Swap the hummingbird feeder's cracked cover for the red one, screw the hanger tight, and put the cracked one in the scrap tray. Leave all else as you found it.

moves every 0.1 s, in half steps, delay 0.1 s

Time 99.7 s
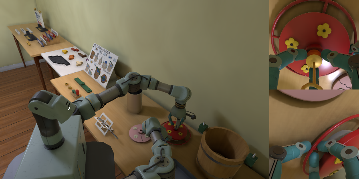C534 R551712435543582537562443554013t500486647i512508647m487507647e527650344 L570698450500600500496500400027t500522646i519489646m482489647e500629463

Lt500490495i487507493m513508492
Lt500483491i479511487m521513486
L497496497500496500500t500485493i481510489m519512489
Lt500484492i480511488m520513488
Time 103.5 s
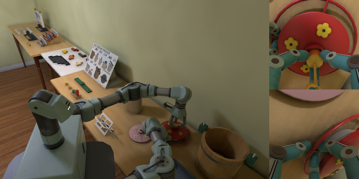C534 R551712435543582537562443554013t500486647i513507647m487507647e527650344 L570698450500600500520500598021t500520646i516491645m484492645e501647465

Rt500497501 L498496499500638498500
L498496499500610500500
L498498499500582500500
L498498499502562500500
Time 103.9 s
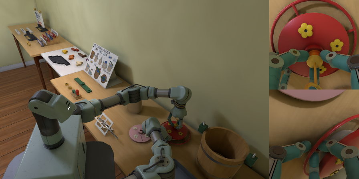C534 R551712435543582537562443554014t500486647i513508647m487507647e527650344 L570698450500600500577500564021t500520646i516491645m484492645e502652465

Rt500497501i499499500 L498498499502554500500t500484492i485512491m519512489
Ri499498499 L497500497502550500500
Ri498498499 L498498499500548500500
L498498499500548500500i486513491m520511488
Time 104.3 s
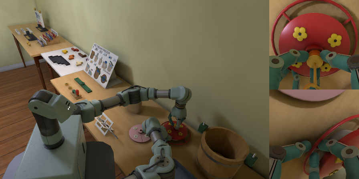C534 R551712435543582537562443554014t500485647i514508647m487508647e527650344 L570698450500600500592500540021t500520646i515490645m483492646e502654464

L498498499500548500500
Ri497498499 L498498499502548500500i488514491m521510488
L496498499502548500500
Ri496497498 L496498499502548500500t499484492m521509488
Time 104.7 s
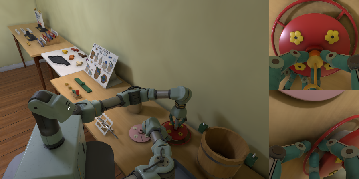C534 R551712435543582537562443554015t500485647i514508647m487508647e527650344 L570699450500600500599500517021t500520646i515490645m483493646e502655464

L496498499500542500500
hold
Lt499483492i489515492m522507488
Ri495497497
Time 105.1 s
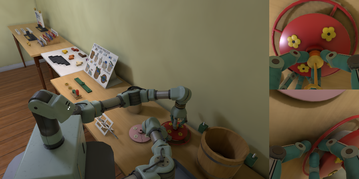C534 R551712435543582537562443554015t500485647i514508647m487508647e527650344 L570699450500600500600500497022t500520646i514490645m482494646e502656464

hold
Ri494497497
Rt500498500 Lt499483492i490516492m523506488
L498498499500490500500
L498498499500470500500t499484492i492516492m523505489
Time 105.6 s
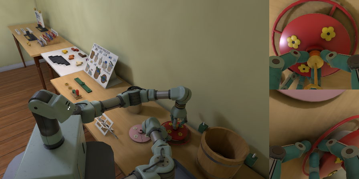C534 R551712435543582537562443554014t500485646i514508647m487508647e527650344 L570699450500600500600500496022t500520646i514491645m482494646e502656464

Ri494497497 L498496499500460500500t499492496i495507496m512503495
Rt500499501 L496496499500466500500t500501500i499499500m500501500
Rt500492501i499500498m495502500 Lt500502500i500498500m498501500
Rt500491501i502500498 Lt500502500i501498500m497500500
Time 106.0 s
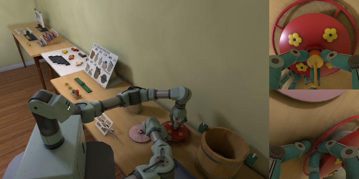C534 R551712435543582537562443554013t500485646i511508646m487508647e527650344 L570698450500600500599500512024t500522646i516491645m482492646e502655464

R497496497t500491501i504501499m496502500 L497488497t500503500i503498500m497499500
Rt500492502i505501501 L499472496t500508500i508495500m492495500
R492490494t500492502i504502502 L499442496t500510500i511494501m491493500
R487478487t500493503i503502502 L497406497t500507500m493493500
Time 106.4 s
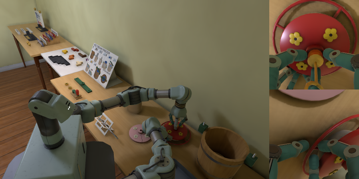C534 R551712435543582537562443554021t500481645i515508645m483510647e527650344 L570697450500600500599500514036t500528646i520487645m476490646e502655464

R473456480 L489380496502502500500
R456432469502498500500e511456471 L476368495502508500500i503499501
R434408466502494501500t500502500e511442469 L452384495502516500500
R414396465501488504500t500504499 L422416494500528500500e456440549
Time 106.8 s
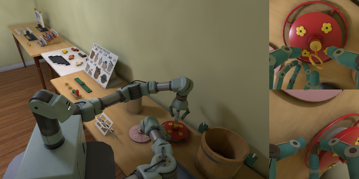C534 R548706432543582538562443554027t500475648i517510646m483510647e528646342 L568681450500600500599500512049t500533646i528484647m471484646e502645464

R399388466501484504500t500505499 L394460494500540500500t500500501e432470578
R390386469499482506500t500503499 L375502495500546502500e420502589
R386386470499482506500 L365536495500550502500
R386386470501480506500 L363560494500552502500
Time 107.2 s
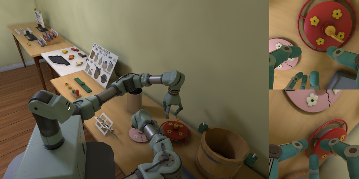C534 R533691427539583541559444558024t500480647i517510646m483510647e529635336 L554675449501600501600499494050t500533647i528483647m471484646e494638473

R386386470501480506500 L365576493500552502500
R386386470501480506500 L365584493500552502500
R384386470501480504500e481430488 L367586495499550502500
R384386470501478504500 L371582494499550502500
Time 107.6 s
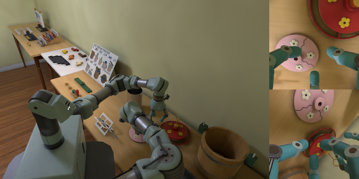C534 R515672423531583546554445564024t500480647i517510646m483510647e527619333 L532687448501600501594500465050t500533647i528483647m471484646e478648487

R384386470503478503500 L386572494499544502500
R385386468503480505500 L410556495500534500500
R385386468505480505500 L439536496500522500500
R385386468503480503500 L466518496500512500500
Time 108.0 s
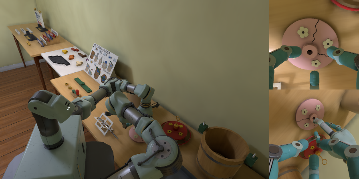C534 R500658419525583549548445568024t500480647i517510646m483510647e524612332 L519697448501600500586500448050t500533647i528483647m471484646e469655492

R386388470505480503500 L483508498
R388390471505480503500e462440503
R399404473505482503500
R419422478503486503500
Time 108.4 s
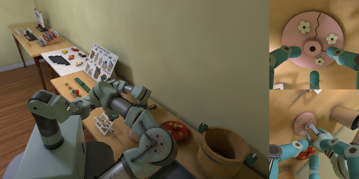C534 R483642415519582553542444571024t500480647i517510646m483510647e518601331 L516699448500600500584500445050t500533647i528483647m471484646e466657494

R443446485502490501500
R467468489
hold
hold
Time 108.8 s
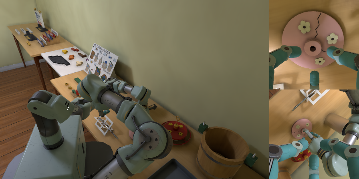C534 R475633413515582555539444573024t500480647i517510646m483510647e514595331 L516699448500600500584500445050t500533647i528483647m471484646e466657494

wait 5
L500498498
hold
hold
hold
L498506500t500499500i499501500m500499501
L499518502m502500501
L499536504
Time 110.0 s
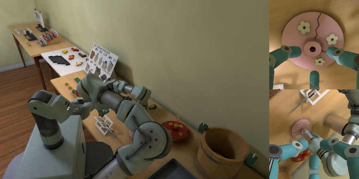C534 R474633413515582555539443573024t500480647i517510646m483510647e514595331 L516699448500600500584500445050t500533647i528484647m471484646e466657494

L500550502m502501500
L500552502500500502500
L500546500t500495500i496502500m504503500
L500530498t500494500i495503500m505503500
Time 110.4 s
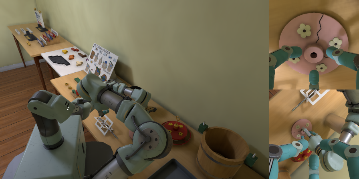C534 R474633413515582555539443573024t500480647i517510646m483510647e514595331 L516706449500600500584500445047t500532647i527484647m473484647e465662493

L498516499t500494500i495503500m505503500
L498506499t500497499i496502499m504502499
Lt500492497i491505496m510505496
Lt500499500i499501500m501500500
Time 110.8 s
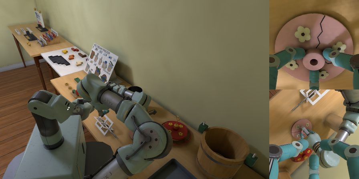C534 R474633413515582555539443573024t500480647i517510646m483510647e514595331 L516709449499600500584501445035t500525647i522487647m478487647e464664493

L500494498m501500500
L499480496t500497499i495502498m505503498
L501466494t500494498i492504497m508505497
L509456475500502500500t500496498i494503497m506504497
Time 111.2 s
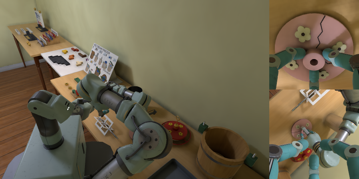C534 R474633413515582555539443573024t500480647i517510646m483510647e514595331 L516709449499600500584501445034t500525647i522488647m478488647e464664493

L519454450500504498500t500497499i496502499m505503499
L535458414500506500500m504502499
L549462386500508500500
L560464364500510500500e626484416
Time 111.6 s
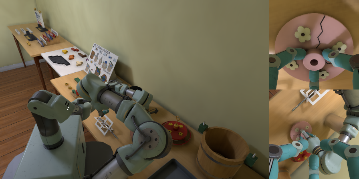C534 R474633413515582555539443573024t500480647i517510646m483510647e514595331 L518704444500600500583500444033t500524646i521488646m479488647e470660491

L564466353500512500500t500498499i497501499
L565468349500512500500m503502498
L565470349500512500500t500499499i498501499
L562474347500512498500
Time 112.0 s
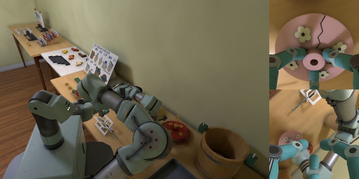C534 R474633413515582555539444573024t500480647i517510646m483510647e514595331 L528699424499600500580501440033t500524646i521488646m479488647e489657479

L564478347500512498500t500497499i495502498m505503498
L564484347500510498500t500494498i492504497m508504497e591494363
L566486346500510498500t500492497i490505496m510505496e581500357
L564492347500510500500e572508347
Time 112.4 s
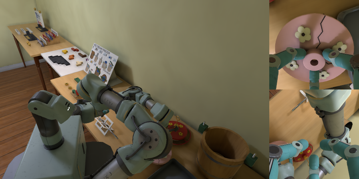C534 R474633413515582555539443573024t500480647i517510646m483510647e514595331 L538696402499600500576501435032t500524646i521488646m479488646e505653460

L564492347500512498500t500493498e562504345
L563494349500512500500i492504497e551504342
R498498499 L560496356500512498500t500495499m509505497e540504342
L551496379i492503497m508505497e527506364
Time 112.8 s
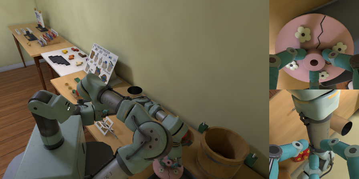C534 R474633413515582555539443573024t500480647i517510646m483510647e514595332 L548695380499600500572501431031t500523646i520488646m479488646e515653438

L537496407500506498500i493503498m507504498
L521496443500504498500t500496498i495502498m506503498
L510496471t500497499i496501499m505503498
Lt500498499i497501499m504502498
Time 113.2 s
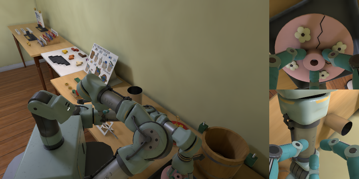C534 R474633412515582556539443573024t500480647i517510646m483510647e514595332 L555695364499600501570501428032t500524646i520488646m479488646e519653421

Lt500499500m503502499
Li498501499
Lt500498499i497501499m504502499
L498500499
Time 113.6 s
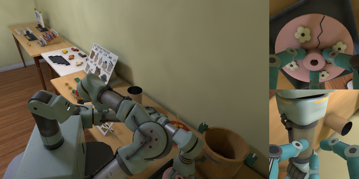C534 R474633413515582556539443573024t500480647i517510646m483510647e514595332 L556695363500600500569500428033t500525647i521488646m478488646e519653419

L491514498
L487530499
L487556499i496501499m505503498
L490572500t500497499i496502498m506503498
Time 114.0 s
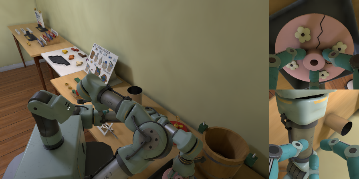C534 R474633413515582556539443573024t500480647i517510646m483510647e514595332 L556696362500600500569500428033t500524646i521488646m478488647e519655419

L494570499
L496556499
L498532499
L498516499t500496499i495502499
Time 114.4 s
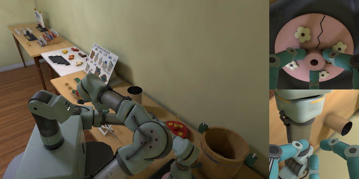C534 R474633413515582556539443573024t500480647i517510646m483510647e514595332 L555707362500600500569500428032t500524646i521488646m479488646e518663420

Lm506503498
Li494502498
Lt500497499i495502498
Lt500498499i496501498m505503498
Li497501499m503502498
Lt500499500i499500500m501501500
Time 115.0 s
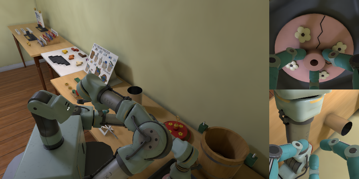C534 R474633413515582556539443573024t500480647i517510646m483510647e514595332 L555709362500600500569500428032t500524646i521488646m479488646e517665419

L498498499t500501500i501500500m499499500
Lt500502500i502499500m498499500
L498496500t500503500i503498500m497498500
L498484500t500504500i504498500m496498500
L499468502t500506500i505497500m494496500
L500444508499498494500t500505500i505497500
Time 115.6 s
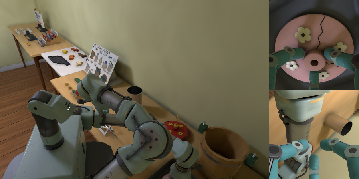C534 R474633413515582556539443573024t500480647i517510646m483510647e514595332 L555708362500600500569500428041t500528646i524486646m475486646e517665419

L505430519497498488500
L510428541494494477500t500502500
L517438562494492465500
L522448577492490457500e482514589
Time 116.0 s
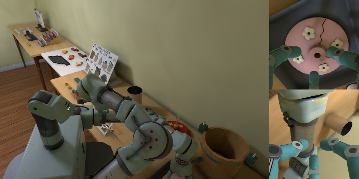C534 R474633413515582556539443573024t500480647i517510646m483510647e514595332 L556699365506600499570495429050t500533646i529484646m471483646e518659423

L526456584491488453500
L527458586490488451500
L527460586490488451500
L527460586490488451500
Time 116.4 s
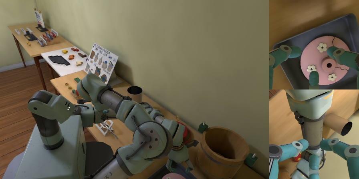C534 R474633413515582556539443573024t500480647i517510646m483510647e514595332 L560693377530595495570475433051t500533646i529484646m471483646e515661437

L526462582491490453500
L521466571490492459500
L517472555493494469500e469546542
L510482535495496481500
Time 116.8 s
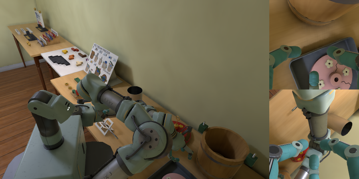C534 R474633413515582556539443573024t500480647i517510646m483510647e514595332 L565687389551586493565456439051t500533646i529484646m471483646e509667449

hold
hold
hold
hold
